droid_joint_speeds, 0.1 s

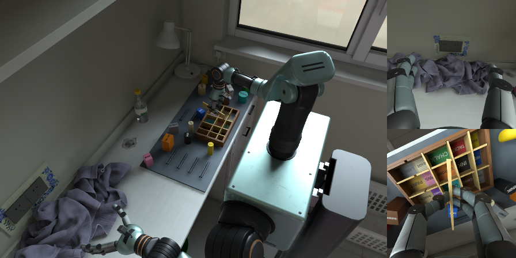R joints 7 53 74 58 -87 -85, 433 -564 125, 2 9 -100, 30 95 10, 0, tips 0 -9 144, 12 5 146, -12 5 146. L joints -29 6 138 -3 -30 98, 481 246 315, 98 0 -19, 0 -100 0, 126, tips 0 75 145, 12 -74 147, -12 -74 147. Torso joints 810. Base. Camera 42 473 1210, 30 -60 -74, -90 -44 -1

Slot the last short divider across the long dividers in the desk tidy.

[0.25, 0.08, -0.74, -0.02, 0.05, -1.47, 1.00, 0.000, 0.000, 0.000, 0.000, 0.000, 0.000, 0.000, 0.000, 0.000, 0.01, 0.00, -0.01, 0.00, -0.01, -0.01, 0.00, 0.000, 0.000, 0.000, 0.000, 0.000, 0.000, 0.000, 0.000, 0.000, 0.000, 0.000, 0.000, 0.00]
